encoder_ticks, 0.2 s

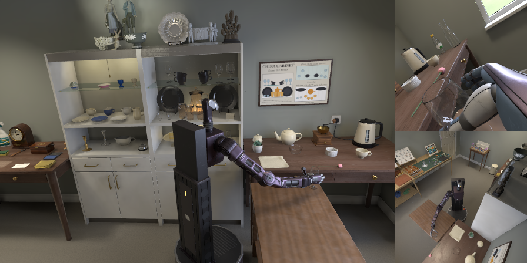R joints 29 37 -5 47 116 -20 -4, 639 -436 795, 78 57 -27, 59 -81 0, 81, tips 13 -7 104, 17 87 104, 4 86 105, -11 86 102, -23 85 87. Torso joints 592. Base. Camera -1007 -1290 1790, 56 75 -35, 78 -62 -6
2373,2474,1992,2578,3366,1823,2008,81,13,-7,104,17,87,104,4,86,105,-11,86,102,-23,85,87,592,0,0,2048

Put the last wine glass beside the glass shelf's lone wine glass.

2433,2418,2035,2481,3371,1791,1902,72,12,0,105,17,83,105,4,81,106,-11,82,102,-23,86,87,592,0,0,2048
